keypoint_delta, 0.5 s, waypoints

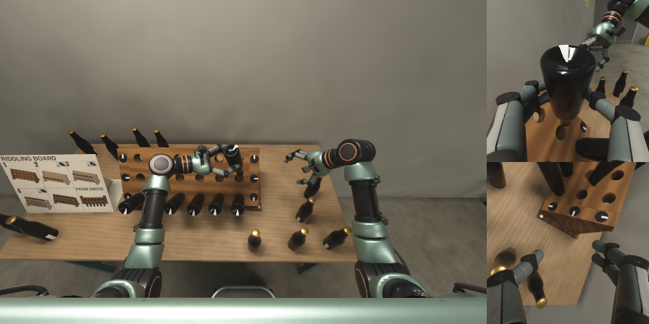R 195 561 403, -46 82 34, -41 -53 74, 74, tips 0 -46 145, 12 45 147, -12 45 146. L -35 505 412, 92 23 33, 31 13 -94, 46, tips 0 31 145, 12 -32 147, -12 -33 146. Base. Head 0 52. Camera 862, 0 78 62, 100 0 0

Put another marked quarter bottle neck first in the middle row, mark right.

R520537472574507441584564482t500501500i500500500m500499500 L514542459471562488522517445t500467486i500528491m500528491 B500500500 E499500
